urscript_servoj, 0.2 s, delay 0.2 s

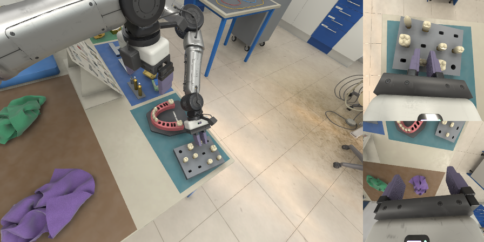R joints 92 12 -78 88 -88 96 -18, 519 39 399, 2 11 -99, 100 8 3, 94. L joints 70 33 -110 74 15 -20 -100, 670 187 59, 70 -30 -64, -39 -92 0, 18. Torso joints 443. Base. Camera 761 -172 676, -29 50 -82, 75 65 13
servoj([1.6104, 0.2080, -1.3670, 1.5416, -1.5351, 1.6736, -0.3099]) # right
rq_move(0) # right
servoj([1.2165, 0.5806, -1.9167, 1.2990, 0.2643, -0.3525, -1.7536]) # left
rq_move(205) # left
set_torso([0.443])
set_base([0.000, 0.000, 0.0000])

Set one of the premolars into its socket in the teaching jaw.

servoj([1.6099, 0.2085, -1.3669, 1.5441, -1.5346, 1.6736, -0.3079]) # right
servoj([1.3560, 0.7403, -1.9486, 1.5587, 0.2511, -0.2836, -1.8123]) # left
rq_move(255) # left
